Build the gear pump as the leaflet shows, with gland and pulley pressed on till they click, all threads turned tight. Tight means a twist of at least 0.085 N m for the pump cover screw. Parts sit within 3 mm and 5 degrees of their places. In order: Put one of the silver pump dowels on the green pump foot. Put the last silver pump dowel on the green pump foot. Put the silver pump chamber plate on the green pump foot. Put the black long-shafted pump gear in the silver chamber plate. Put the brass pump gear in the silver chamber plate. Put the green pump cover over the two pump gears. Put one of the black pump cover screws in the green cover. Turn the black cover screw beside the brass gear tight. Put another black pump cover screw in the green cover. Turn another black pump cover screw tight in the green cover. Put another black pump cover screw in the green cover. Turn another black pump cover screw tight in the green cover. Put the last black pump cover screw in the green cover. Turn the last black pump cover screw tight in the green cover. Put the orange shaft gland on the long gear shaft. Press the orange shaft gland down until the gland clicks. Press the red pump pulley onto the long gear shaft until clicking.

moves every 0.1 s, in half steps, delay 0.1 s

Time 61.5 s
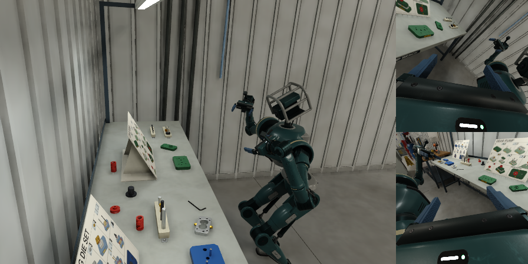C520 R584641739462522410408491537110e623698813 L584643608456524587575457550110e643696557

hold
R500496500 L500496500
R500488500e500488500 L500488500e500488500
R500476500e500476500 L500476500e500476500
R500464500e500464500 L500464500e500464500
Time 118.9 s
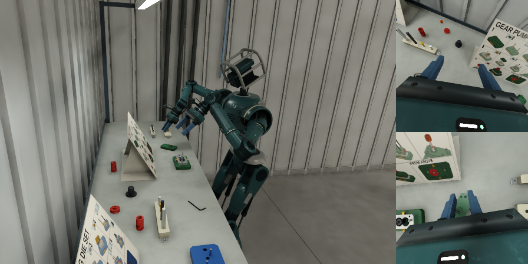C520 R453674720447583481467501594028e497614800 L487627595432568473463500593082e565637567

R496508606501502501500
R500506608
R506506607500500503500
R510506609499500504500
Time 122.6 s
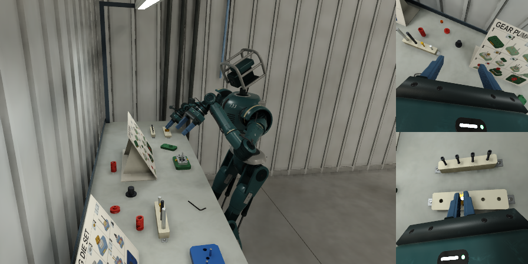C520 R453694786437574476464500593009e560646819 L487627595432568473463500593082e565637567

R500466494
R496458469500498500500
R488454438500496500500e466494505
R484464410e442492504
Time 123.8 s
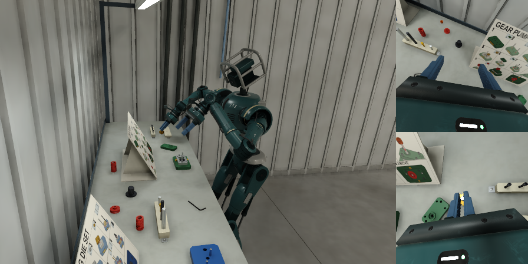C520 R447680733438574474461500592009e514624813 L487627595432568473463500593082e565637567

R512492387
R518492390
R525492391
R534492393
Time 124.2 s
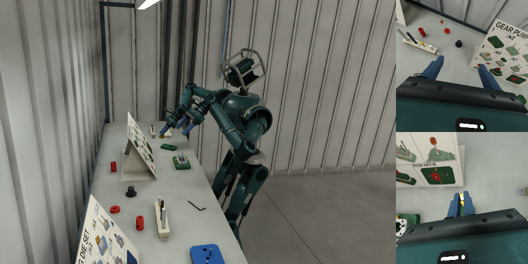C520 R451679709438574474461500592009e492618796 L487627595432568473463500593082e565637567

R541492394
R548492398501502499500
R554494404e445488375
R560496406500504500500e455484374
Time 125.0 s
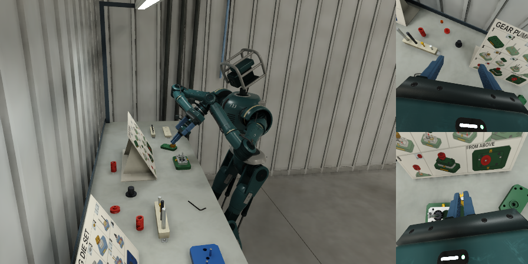C520 R475678669437574476465500594009e474614744 L487627595432568473463500593082e565637567

R563522439e507524393
R545526459500502500500
R524524479
R508516494
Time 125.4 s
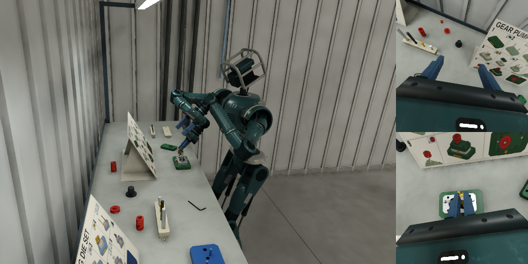C520 R485683659436574477467500594009e475619728 L487627595432568473463500593082e565637567

hold
R500500500
hold
hold
R500504500
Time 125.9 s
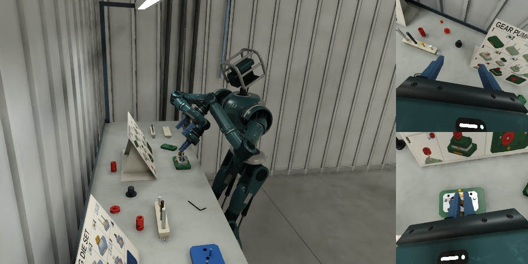C520 R485684659436574477466500594009e475620727 L487627595432568473463500593082e565637567

R501510501
R503516500500498500500
R503518500500496500500
R503520500
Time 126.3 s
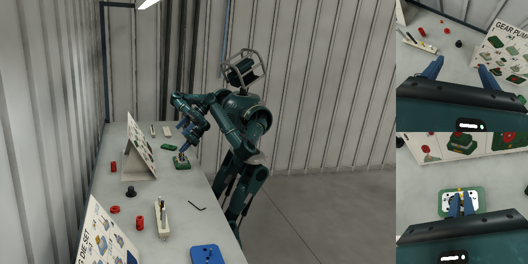C520 R485687659437574476465500594009e475621727 L487627595432568473463500593082e565637567

R500520500
R500520500
R500522500
R501520501
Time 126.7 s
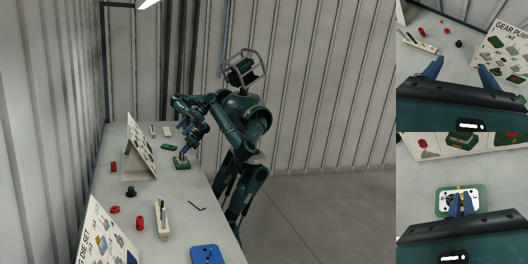C520 R485691659436573476465500594009e475624726 L487627595432568473463500593082e565637567

R503516500
R503508500
hold
hold
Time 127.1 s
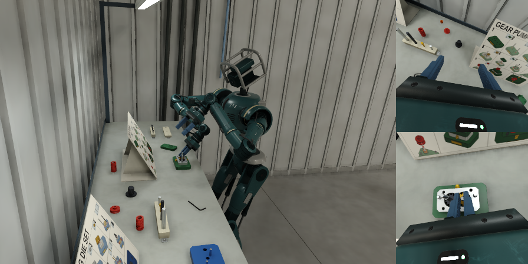C520 R485693659436573476465500594009e475626726 L487627595432568473463500593082e565637567

R501504501500498497510 L498506511500502500500e501496499
R501502501500498497507 L496514526501504499500e499490499
R504496501 L494526551501510499500e488498505
R510486504e501488496 L490536574500514500500
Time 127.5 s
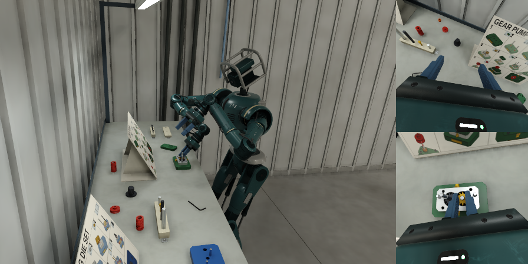C520 R486693659437574476464500593016e475626727 L487630600432569475466500594082e565636567

R517474508 L489546593500518500500
R519466515 L490550601500520500500
R503460532504496493500 L490552604500520500500
R477460552506492487500 L487552604500520500500
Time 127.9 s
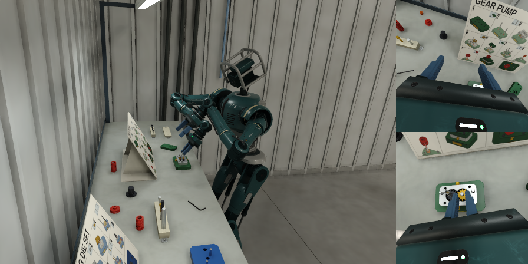C520 R489686663439575476463500593016e475621729 L484640620429568485479500598082e556641573

R454470569508488483500 L489552605500520500500
R442486580508486483506e503468646 L489552605500520500500e454508536
R439494585508486483500 L490550604500520500500e455500535
R441498587509486481500 L488552603501520499500
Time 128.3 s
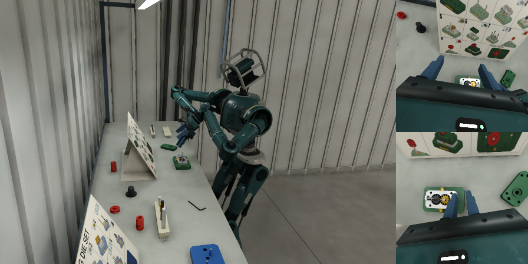C520 R477682679451584475454500589022e475614758 L482651642427569495493500600082e546644581

R445500588510486482500 L490554604500520497500
R445500591511486485500 L488554603501520499500
R447500592511484485500 L488552603500520500500
R448502593511484485500e554502592 L488554603500520500500
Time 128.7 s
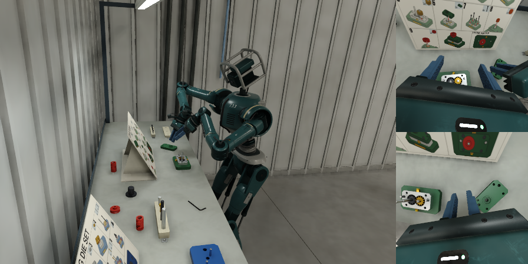C520 R466682698465591477445500584022e484614784 L480663664428569505507500600082e537650592

R447504595511484485500e552502574 L488554603500520500500
R447504595512484487500 L487554598500520500500
R448504596512484487500 L485556600500520500500
R450504598515484486500 L485556600500520500500
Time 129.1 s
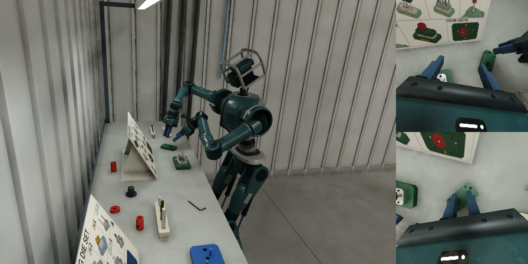C520 R455683718478595481436501577022e494616798 L477674685430570515521500598082e530656606

R450504598514484488500 L484556599500520500500
R450506598514482488500 L482558594501520499500
R450506598515482489500 L478556588501518499500
R450506598515482489500e506498505 L477554573500516500500
